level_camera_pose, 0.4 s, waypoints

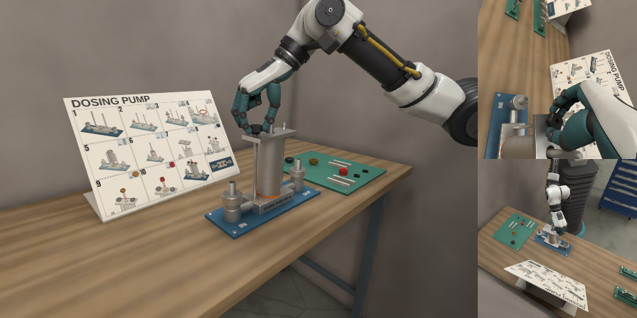R 37 103 513, -3 99 17, -99 -1 -15, 22, tips 15 28 124, 24 65 125, 6 66 125, -10 43 56, -22 42 50. Base. Camera 1133, 0 33 95, 100 1 0
R509526378497599517401499485022t500500500i500500500m500500500r500500500l500500500 B500500500

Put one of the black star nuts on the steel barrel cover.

R509526378510599514420500560007t501511497i499495499m500493498l500500501
